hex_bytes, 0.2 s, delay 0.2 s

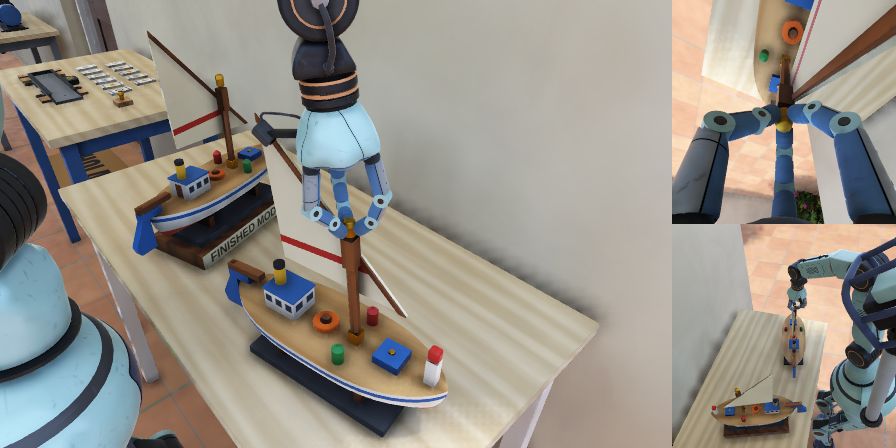R 12 316 460, 12 99 -5, 77 -6 63, 10, tips 0 -12 144, 11 6 144, -12 7 145. Base. Camera 614, -1 57 82, 100 1 0

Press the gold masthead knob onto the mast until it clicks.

80780A80F800800800D31800800800800800800800800800800800800
